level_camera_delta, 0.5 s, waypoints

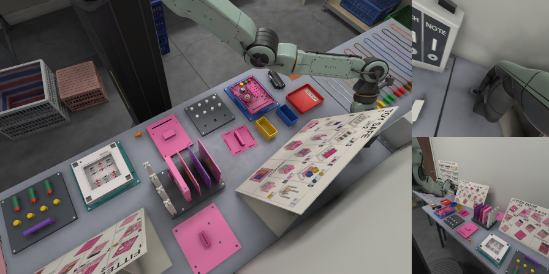R 556 764 385, 1 100 0, 14 0 -99, 2, tips 22 40 129, 25 69 131, 8 53 80, -14 49 72. Base. Camera 770, 1 89 45, 100 -1 0

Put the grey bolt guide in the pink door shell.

R507463523500503501498t501507497i501493497m500500497r500502496 B500500500
